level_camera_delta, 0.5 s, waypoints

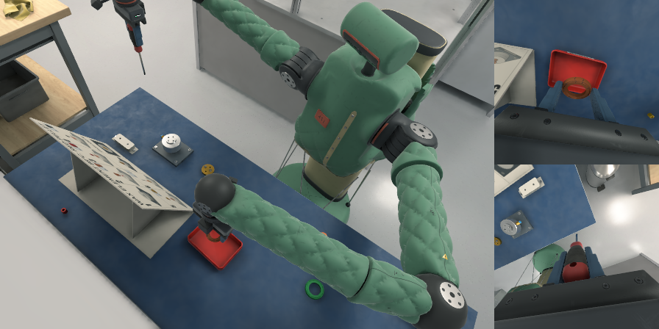R -315 623 905, 0 100 0, -65 0 76, 32. L -21 787 314, 0 100 0, 77 0 -64, 53. Base. Camera 900, 7 82 56, 100 -8 0

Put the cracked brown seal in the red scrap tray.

R500500500500500500468 L500538500500500500491 B500500500
